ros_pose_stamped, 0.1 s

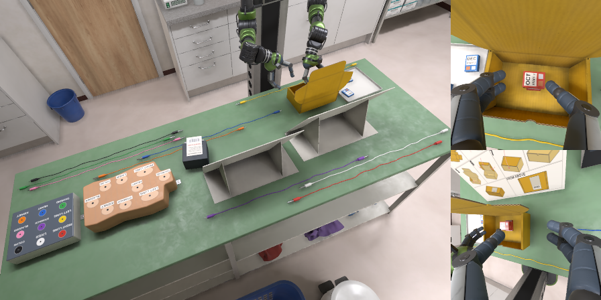R 519 -217 220, 37 40 -84, 9 -91 -39, 69, tips 0 -44 146, 12 42 146, -12 42 147. L 502 -6 116, 56 10 -82, 3 -99 -10, 65, tips 0 42 145, 12 -41 147, -12 -41 147. Base. Camera 1401 -784 1078, -57 14 -81, 36 93 -9
right_pose: {position: {x: 0.5187, y: -0.2174, z: 0.2200}, orientation: {x: -0.959, y: -0.003, z: -0.195, w: 0.206}}
right_gripper: {position: 0.0688}
right_thumb: {thumb_x: 0.0000, thumb_y: -0.0436, thumb_z: 0.1457}
right_index: {index_x: 0.0115, index_y: 0.0423, index_z: 0.1464}
right_middle: {middle_x: -0.0115, middle_y: 0.0424, middle_z: 0.1468}
left_pose: {position: {x: 0.5016, y: -0.0062, z: 0.1161}, orientation: {x: -0.954, y: 0.002, z: -0.295, w: 0.052}}
left_gripper: {position: 0.0653}
left_thumb: {thumb_x: 0.0000, thumb_y: 0.0416, thumb_z: 0.1453}
left_index: {index_x: 0.0115, index_y: -0.0407, index_z: 0.1468}
left_middle: {middle_x: -0.0115, middle_y: -0.0410, middle_z: 0.1468}
base: {forward: 0.0000, left: 0.0000, turn_left: 0.000}

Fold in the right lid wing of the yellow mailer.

right_pose: {position: {x: 0.5627, y: -0.2302, z: 0.2195}, orientation: {x: -0.935, y: 0.006, z: -0.195, w: 0.297}}
right_gripper: {position: 0.0695}
right_thumb: {thumb_x: 0.0000, thumb_y: -0.0439, thumb_z: 0.1457}
right_index: {index_x: 0.0115, index_y: 0.0427, index_z: 0.1464}
right_middle: {middle_x: -0.0115, middle_y: 0.0428, middle_z: 0.1468}
left_pose: {position: {x: 0.4857, y: 0.0040, z: 0.1228}, orientation: {x: -0.981, y: -0.006, z: -0.192, w: 0.030}}
left_gripper: {position: 0.0659}
left_thumb: {thumb_x: 0.0000, thumb_y: 0.0419, thumb_z: 0.1453}
left_index: {index_x: 0.0115, index_y: -0.0415, index_z: 0.1468}
left_middle: {middle_x: -0.0115, middle_y: -0.0414, middle_z: 0.1469}
base: {forward: 0.0000, left: 0.0001, turn_left: 0.000}
